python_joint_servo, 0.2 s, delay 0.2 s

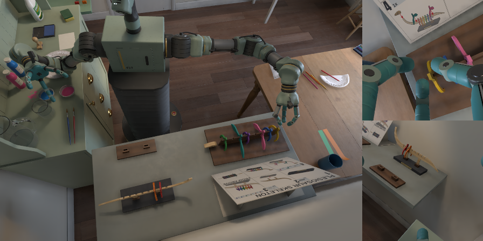R joints -19 40 78 136 -81 91 -127, 266 -360 261, 74 67 -7, 65 -74 -18, 142, tips 0 -82 147, 71 41 147, -71 41 147. L joints 119 100 -97 88 -118 85 -117, 411 694 187, 64 11 -76, 17 -98 1, 25, tips 0 20 146, 17 -10 147, -18 -10 147. Torso joints 375. Base. Camera 796 158 1017, -43 6 -90, 3 100 5
right.servo_j([-0.336, 0.695, 1.369, 2.378, -1.416, 1.586, -2.224])
right.gripper.move(0.142)
right.move_thumb(0.000, -0.082, 0.147)
right.move_index(0.071, 0.041, 0.147)
right.move_middle(-0.071, 0.041, 0.147)
left.servo_j([2.084, 1.746, -1.685, 1.539, -2.065, 1.479, -2.043])
left.gripper.move(0.025)
left.move_thumb(0.000, 0.020, 0.146)
left.move_index(0.017, -0.010, 0.147)
left.move_middle(-0.018, -0.010, 0.147)
torso.move(0.375)
base.move(0.000, 0.000, 0.000)

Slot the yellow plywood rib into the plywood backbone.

right.servo_j([-0.337, 0.694, 1.369, 2.378, -1.416, 1.586, -2.225])
left.servo_j([2.046, 1.793, -1.804, 1.538, -1.977, 1.279, -2.018])
left.move_thumb(0.000, 0.021, 0.147)
left.move_index(0.018, -0.010, 0.147)
